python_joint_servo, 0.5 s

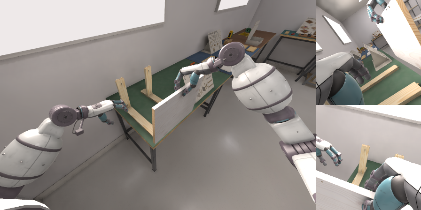R joints 55 42 -31 114 83 -83 12, 584 -105 1169, -24 26 -93, 68 73 3, 12, tips 21 45 153, 34 78 154, 9 77 154. L joints 3 46 4 127 73 -53 -24, 532 249 1021, 30 -30 -91, -64 64 -42, 85, tips 21 -5 153, 34 -111 155, 9 -111 154. Torso joints 556. Base. Head 2 46. Camera 127 3 1537, 69 3 -72, 4 -100 0
right.servo_j([0.967, 0.740, -0.541, 1.998, 1.453, -1.444, 0.208])
right.gripper.move(0.012)
right.move_thumb(0.021, 0.045, 0.153)
right.move_index(0.034, 0.078, 0.154)
right.move_middle(0.009, 0.077, 0.154)
left.servo_j([0.059, 0.799, 0.066, 2.211, 1.276, -0.922, -0.421])
left.gripper.move(0.085)
left.move_thumb(0.021, -0.005, 0.153)
left.move_index(0.034, -0.111, 0.155)
left.move_middle(0.009, -0.111, 0.154)
torso.move(0.556)
base.move(0.000, 0.000, 0.000)
head.move(0.036, 0.802)

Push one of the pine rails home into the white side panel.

right.servo_j([0.970, 0.741, -0.540, 2.000, 1.455, -1.447, 0.211])
right.gripper.move(0.000)
right.move_thumb(0.025, 0.073, 0.141)
right.move_index(0.032, 0.065, 0.149)
right.move_middle(0.008, 0.063, 0.148)
left.servo_j([0.055, 0.799, 0.068, 2.212, 1.277, -0.921, -0.422])
left.move_index(0.034, -0.110, 0.155)
base.move(0.000, 0.004, -0.003)
